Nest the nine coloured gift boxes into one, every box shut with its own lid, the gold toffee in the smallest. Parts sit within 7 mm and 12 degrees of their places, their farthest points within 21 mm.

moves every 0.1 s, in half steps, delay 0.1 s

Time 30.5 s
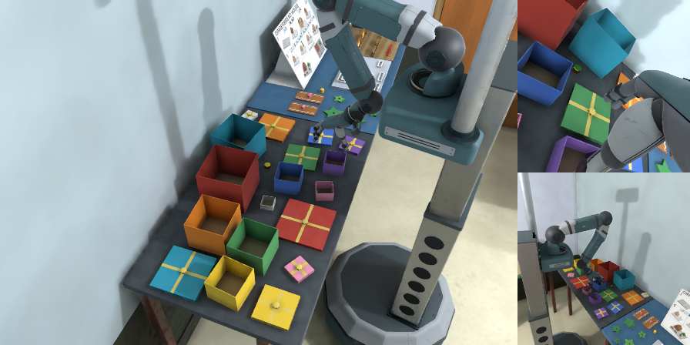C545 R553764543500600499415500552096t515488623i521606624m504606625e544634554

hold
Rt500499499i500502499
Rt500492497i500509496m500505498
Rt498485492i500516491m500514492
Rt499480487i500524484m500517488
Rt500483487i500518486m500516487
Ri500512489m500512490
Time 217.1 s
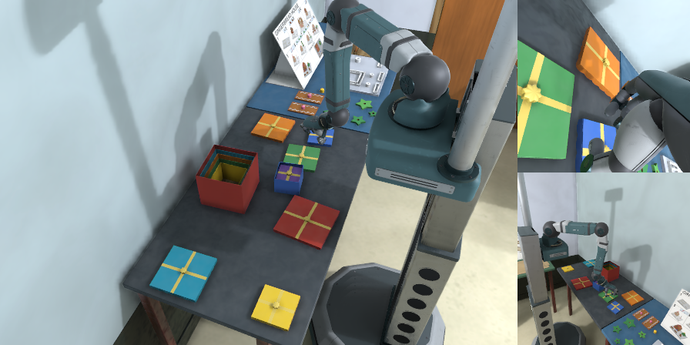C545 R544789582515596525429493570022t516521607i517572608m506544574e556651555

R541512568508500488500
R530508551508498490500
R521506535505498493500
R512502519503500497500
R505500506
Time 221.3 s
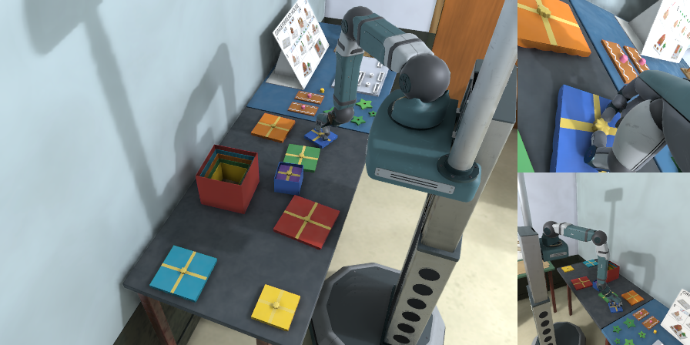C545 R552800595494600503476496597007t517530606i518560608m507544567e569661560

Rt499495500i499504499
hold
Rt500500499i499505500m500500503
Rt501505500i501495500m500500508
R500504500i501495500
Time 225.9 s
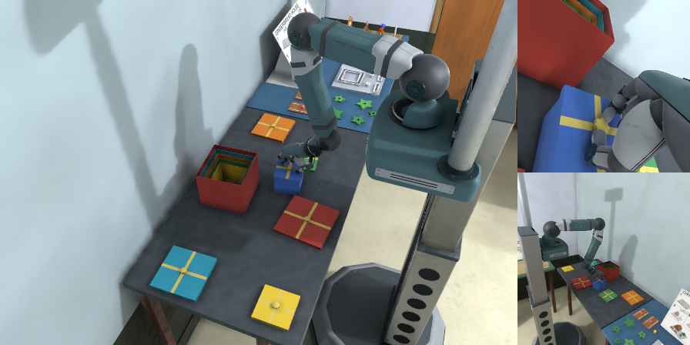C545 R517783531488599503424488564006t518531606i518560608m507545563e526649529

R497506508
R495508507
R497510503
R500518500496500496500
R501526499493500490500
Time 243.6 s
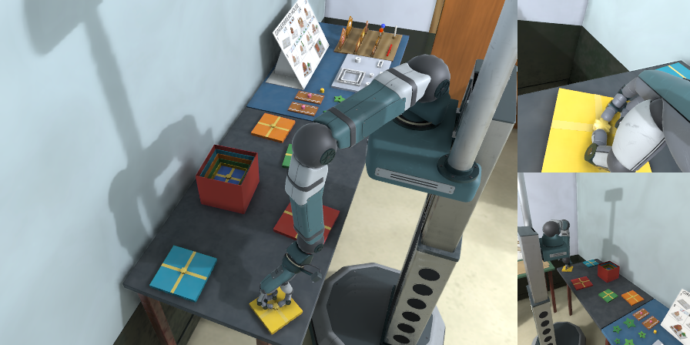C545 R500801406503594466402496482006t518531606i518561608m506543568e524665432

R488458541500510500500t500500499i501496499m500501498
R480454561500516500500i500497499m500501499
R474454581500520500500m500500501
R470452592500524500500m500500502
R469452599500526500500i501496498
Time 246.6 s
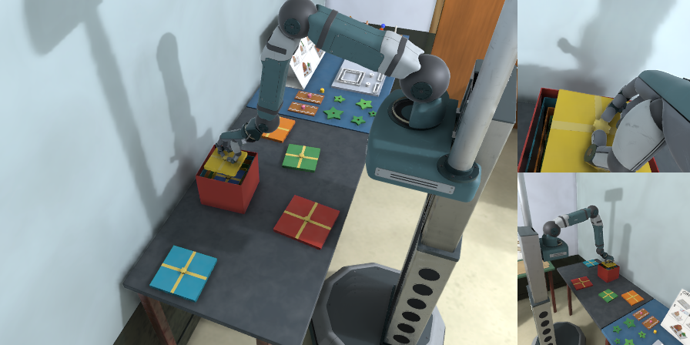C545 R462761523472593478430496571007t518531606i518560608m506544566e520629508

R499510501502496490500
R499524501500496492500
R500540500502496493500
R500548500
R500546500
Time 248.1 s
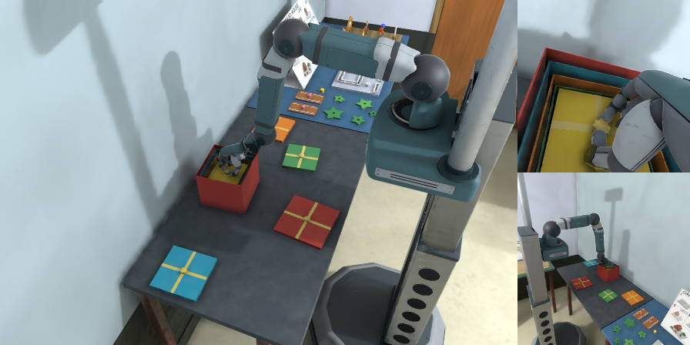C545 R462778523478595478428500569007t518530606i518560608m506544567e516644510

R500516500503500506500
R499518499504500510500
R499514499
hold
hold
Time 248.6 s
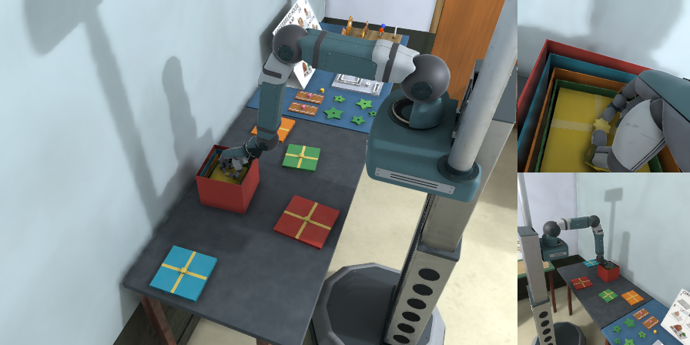C545 R461781523474594479428495569007t518530606i518560608m506544567e516648510

R501502499
R501498499i500499500
R500490500t500499500i500501500
R500484500t500496500i500504500
R500486500t500495501
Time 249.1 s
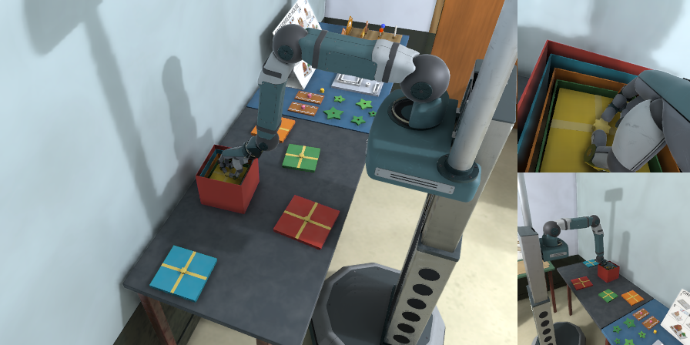C545 R462780523474594479428496569007t518530606i518561608m506544567e516647510

Rt500497500
Rt499500500i499503500m500500503
Rm500500505
R501496501t499496500i499507500m500500505
R504484502t499494501i499507500m500500504
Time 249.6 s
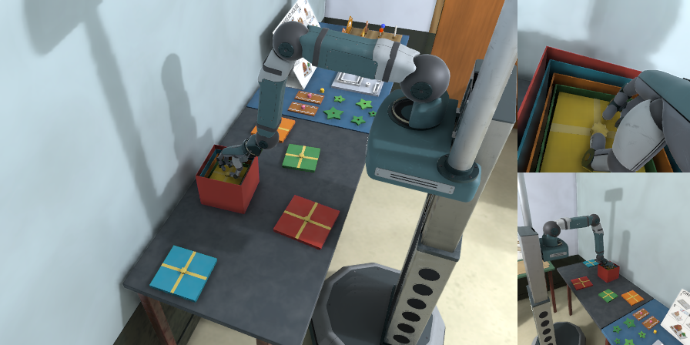C545 R462779523474594479428495569013t517527606i517566608m506544570e516645510

R507468505t499495500
R519450512504498499500
R537440523507498496500t500499500m500500501
R559444535512498492500
R577456546516496491500
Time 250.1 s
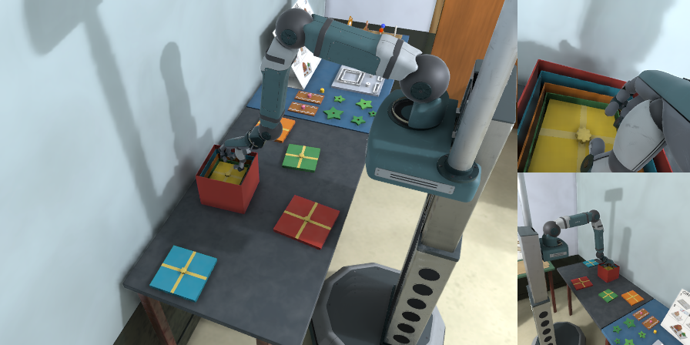C545 R466769526475595482428494569022t516521606i516573608m506544574e519635511

R587478553517496489500
R591498555516498488500
R588522555515498487500
R587540553515498487500
R585550552515500487500
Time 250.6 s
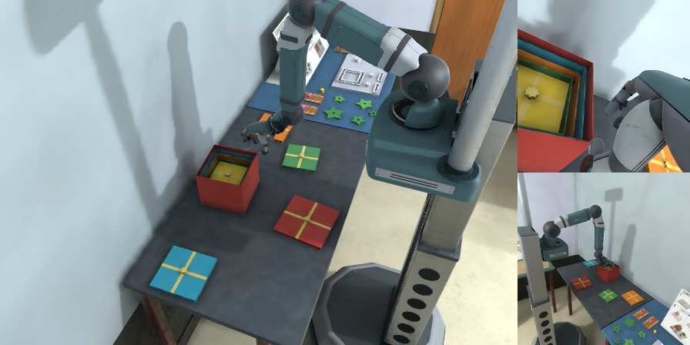C545 R490766541486599496425491566022t516521607i516573608m506544574e528630524

R584552553515500487500
R583552552515500487500
R584552550512502486500
R585552552512502486500
R583552552512502486500
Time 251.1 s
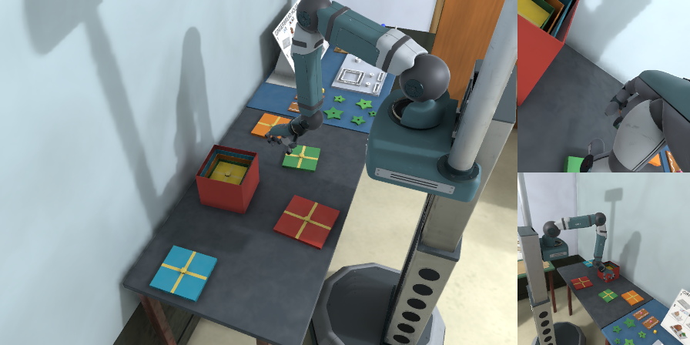C545 R510779553496600507424492565022t516521607i516573608m506544574e533640536

R576548547509502486500
R568542541508502488500
R551530532508502490500
R537522523505500493500
R521510514
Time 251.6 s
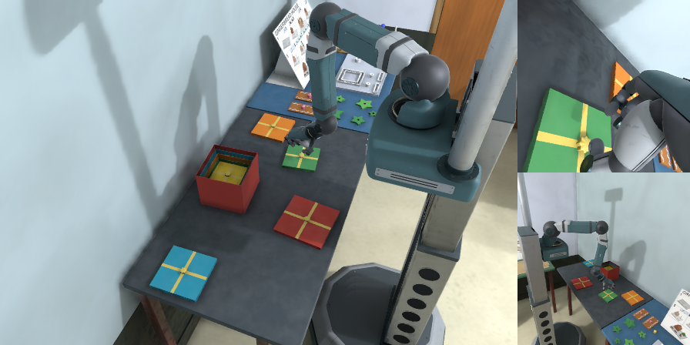C545 R528790564507599516425495566022t516521607i516573608m506544574e543651547

R508504503501500499500
hold
R500500500
R501502501t501505500i501495500
R501516501
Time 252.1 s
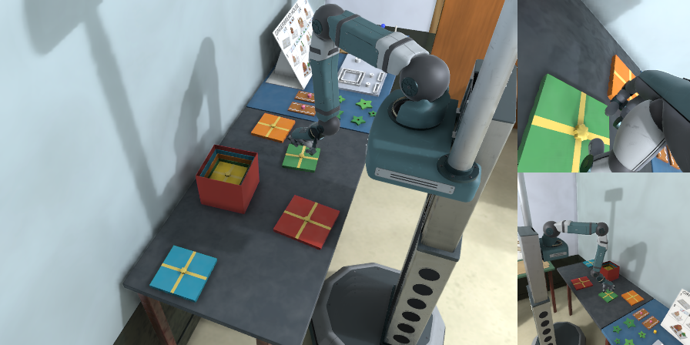C545 R531792566509598517425496565022t516521607i516573608m506544574e545653548

R501532501i501495500
R500542500i500495500
R500540500t500502500i500495500
R500524500i500495500
R500508500t500503500i501495500
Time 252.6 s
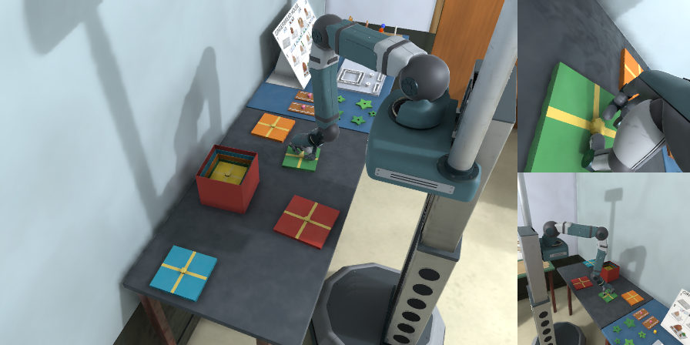C545 R531800566509598517425496566012t517527607i517564608m506544574e545660548

Rt501503500i501495500
Rt501504500i501495500
Rt500504500i500495500
Rt500500499i500498499
Rt500502498i501497498m500500497
Rt500503497i501496497
Rt500505498i501495498m500500497
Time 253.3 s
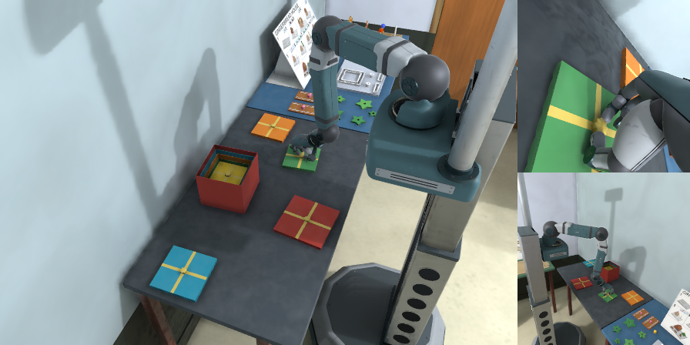C545 R531800566509598517425496566007t518529607i518559608m506544574e545661548

Rm500500497
R500500500499502501500m500500497
R500496500494510505500m500500497
R501494501488520511500
R501494501487526515500i501494497m500500497
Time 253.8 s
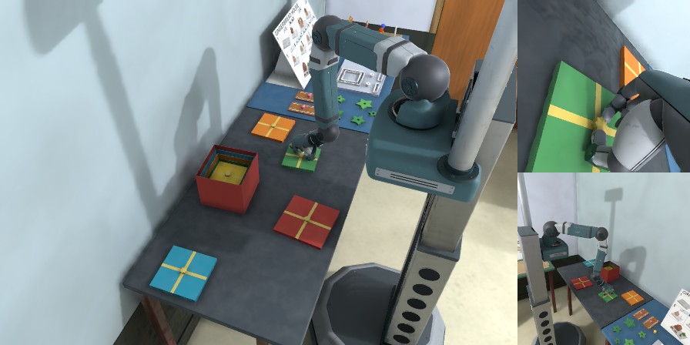C545 R531800566506599512430496571006t518531607i518560609m506544568e545661549

R501496501487526515500
R501500501488524514500
R501500501489526515500m500500497
R500500500491526517500
R500500500491526517500
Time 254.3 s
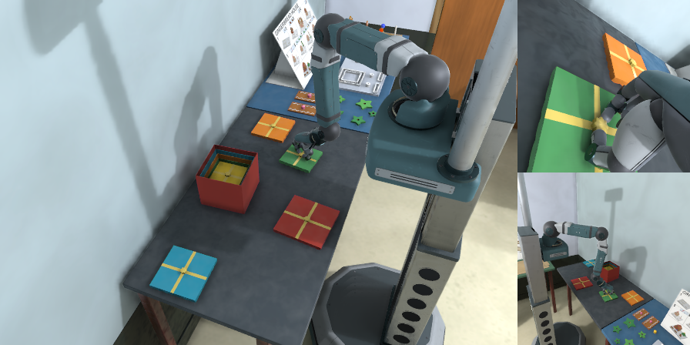C545 R530799566493600501449496586006t518531607i518560609m506544564e547661549

R501502499491526517500m500501498
R503502500492526518500
R503500500493524520500
R501500499493524520500
R501500499495524521500
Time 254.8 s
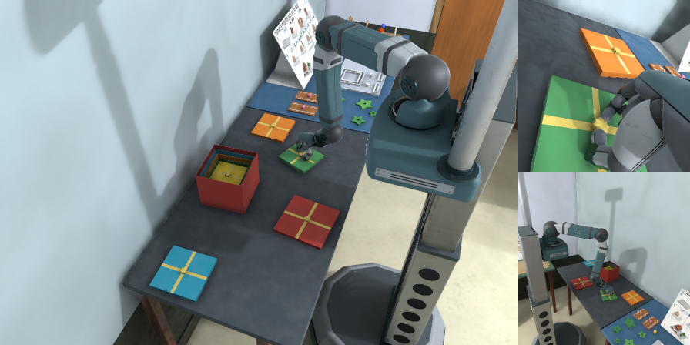C545 R530800566479598497468496595006t518531607i518560609m506545562e548662550

R500502500496522520500
R500500500498514513500
hold
hold
hold
Rt500501499i500497498
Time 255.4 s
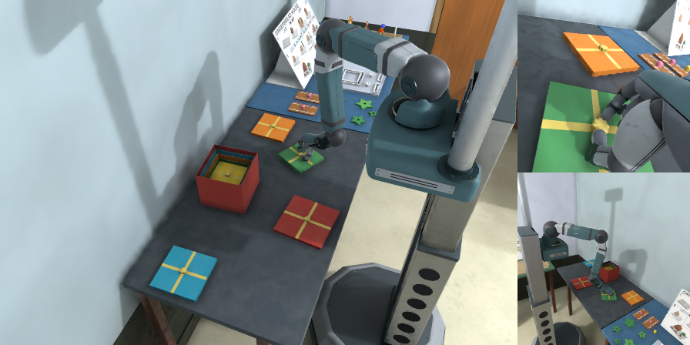C545 R530799565467595498481495598006t518531607i518560609m506545562e549665550

R500498500t499500500i500499500
Rt500498500i500502500
Rt500495500i500504500
Rt500493501i500508499m500499503
Rt500495500i499506499m500498507
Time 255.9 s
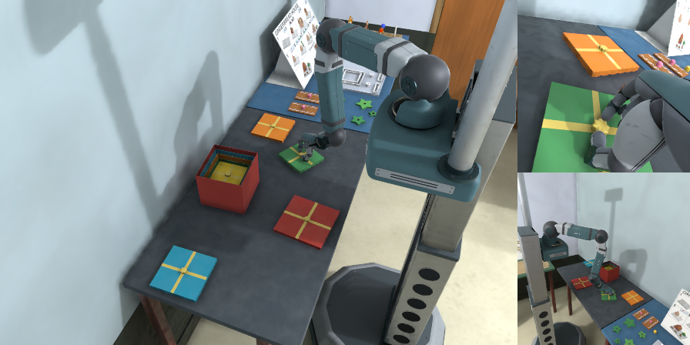C545 R530799566468595498481495598011t517528607i518563609m506545562e549665550

Rt500499499i499503499m500499509
R499502499t500506499i500494499m500500509
R497506500i500495499
R496510501i500495500
Ri500495500
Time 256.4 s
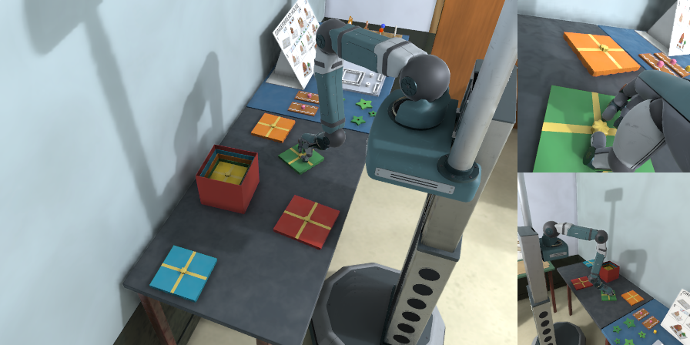C545 R530800566467595498481495598009t517530606i518563608m506543573e548665550

R500502500500500500500
Ri500500499
R500502500t500499499i500499499
Rt500502498i501497498m500500497
hold
Rt500503499i501495498m500500497
Rm500500497
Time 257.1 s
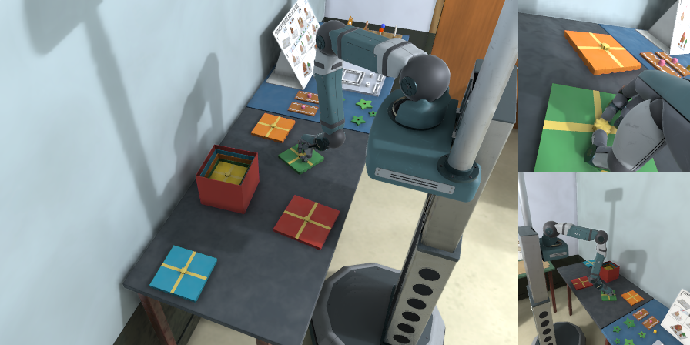C545 R529801565467595498481496598006t518531605i518561607m507544572e548666550

R500496500m500500497
R497482500m500500497
R492462497500498500500t500502499m500500497
R479442486500494500500
R463426477500490500500m500500497
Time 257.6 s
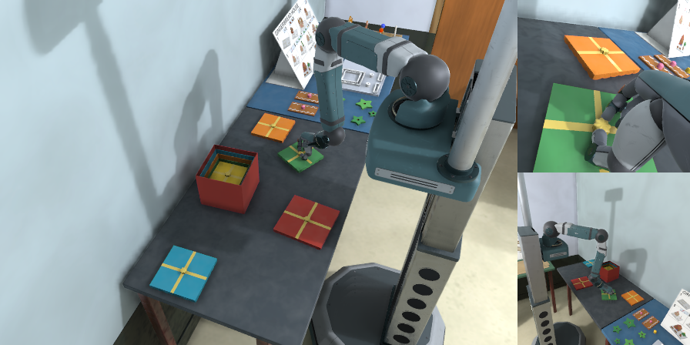C545 R529797565467594498480496598006t518532606i518561608m507544567e548662550

R448418469500486500500
R437414463499482501500
R432412459499482501500m500501498
R432412459499482501500
R431412457500480500500
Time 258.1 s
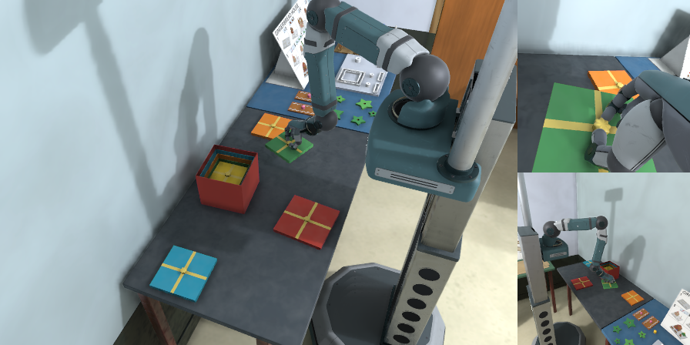C545 R516776557467594493468496595006t518532606i518561608m507544564e539641542

R427420456500480500500
R416440450499478501500
R406462442499478501500
R401480439499476501500
R398492436499476501500
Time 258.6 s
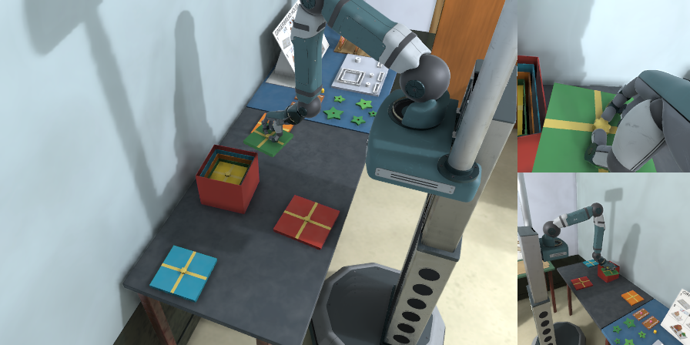C545 R496758545469594487451496587006t518532606i518561608m507545563e533623526

R398498436499478501500
R401500439499480501500
R408506443499482501500
R422514450499484501500
R441518462499490501500
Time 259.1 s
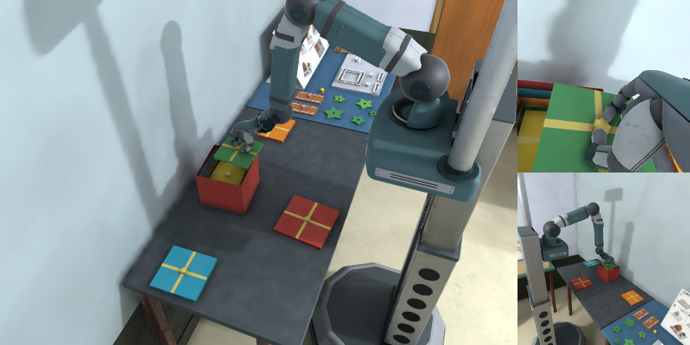C545 R471757529472594480435496576006t518532606i518561608m507545563e523624513

R463518474499494501500
R482510486
R496504496500498500500
R500500500
hold
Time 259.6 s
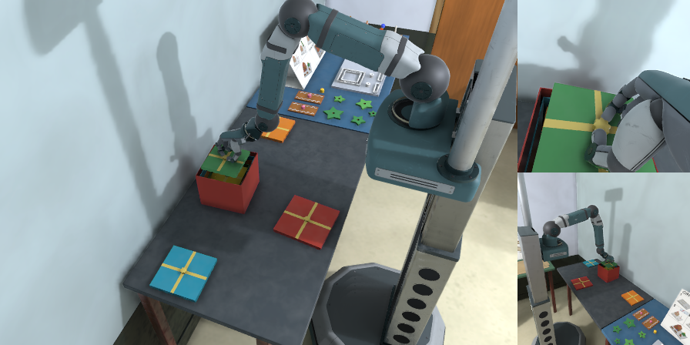C545 R462761523473594478430497572006t518532606i518561608m507545563e520629509

R500500500
R500504500500496494500
R503514500501494489500
R501532501500496492500
R501546501502498496500
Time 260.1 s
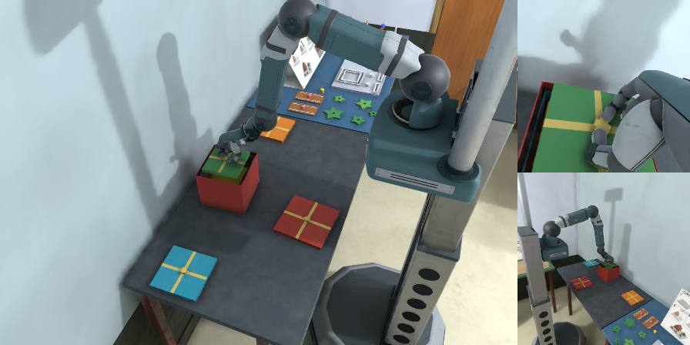C545 R462763523478595477428500570006t518532606i518561608m507545563e520629509

R500546500
R500534500
R496522498500500500500
R494514497
R494510497
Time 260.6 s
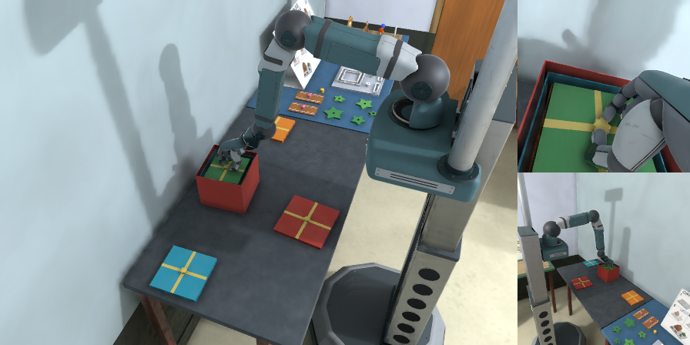C545 R462772523479595477428501569006t518532606i518561608m507545563e517638509

R499510499
R503508503
R506508503
R506508503
R504510502501500501500
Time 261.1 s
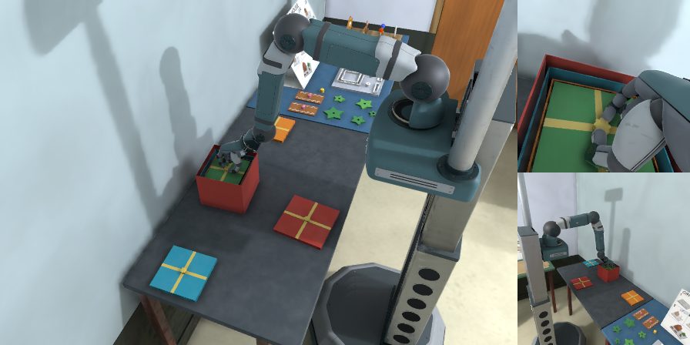C545 R462775523479595477428501569006t518532606i518561608m507545563e517640510

R500516500503500506500
R499518499502500509500
R499512499i500495499
Rt499500499i500497499m500500501
Rm500500502
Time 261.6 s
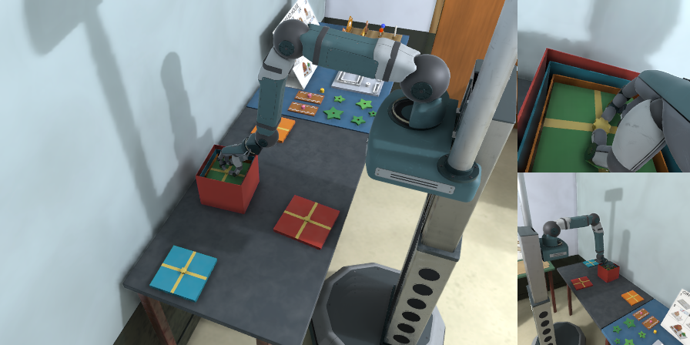C545 R462777523475595479428496569006t518532606i518561608m507545563e516644510

Rt499501499i501496498
Ri501497499m500500501
R501500499t500501500i500499500m500500499
R501498499t500499500i500501500
R500488500t500496501i499504500
R500482500t499495500i499504500
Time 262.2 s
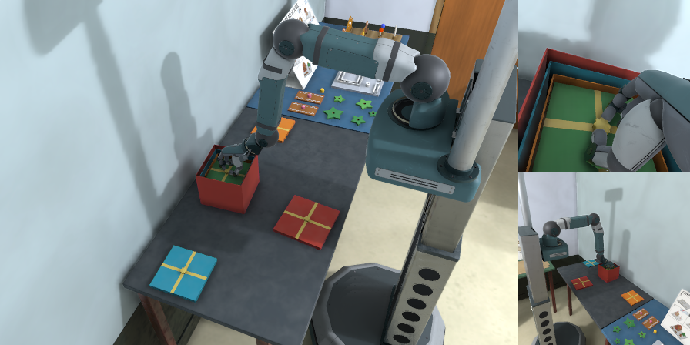C545 R462777523475595479428496569007t518531606i518562608m507545564e516644510

R500486500
Rt500499500i500502500m500499504
Rm500500506
Rt500501500m500500506
R501496501t499494501i499507500m500500506
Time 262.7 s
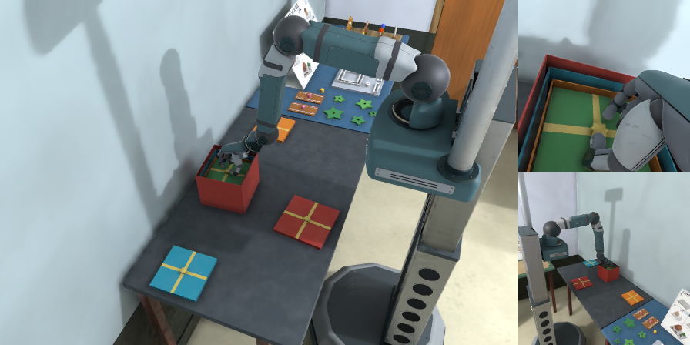C545 R462775523475595479428496569013t518527606i517566608m507544567e517642510

R503484506t499494500m500499505
R506470516503500500500
R517458536506502497500
R527454556507504496500
R536458578507506493500
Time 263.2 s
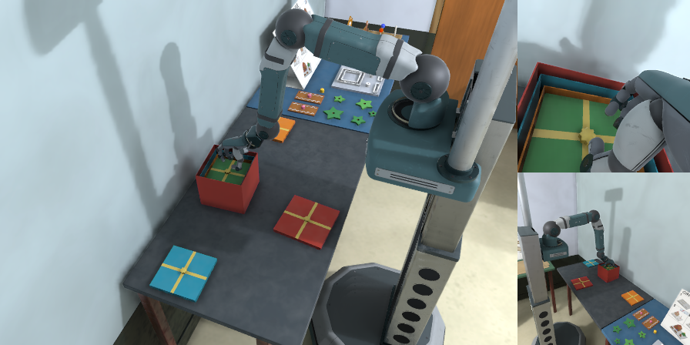C545 R464770527476595481428495569022t517521606i516573608m507543574e519636511

R543470591509506492500
R547490598510506491500
R548512600512506492500
R547528598510506491500
R548538597509506492500
